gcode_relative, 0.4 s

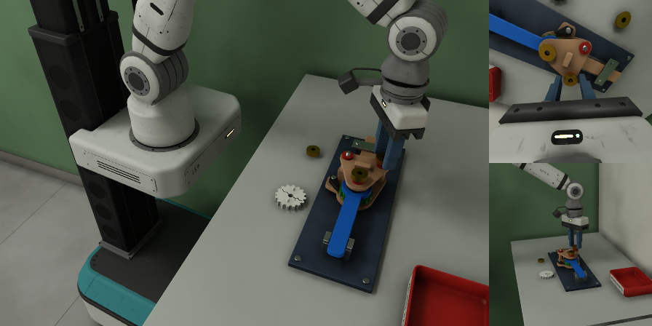R 562 -12 85, 0 0 -100, -57 82 0, 34. Base. Camera 629 -633 562, -37 66 -65, 88 48 -1

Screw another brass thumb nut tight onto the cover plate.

G91 G1 X-0.7 Y-0.4 Z-0.5 A0.0 B0.0 C51.3 S33.9
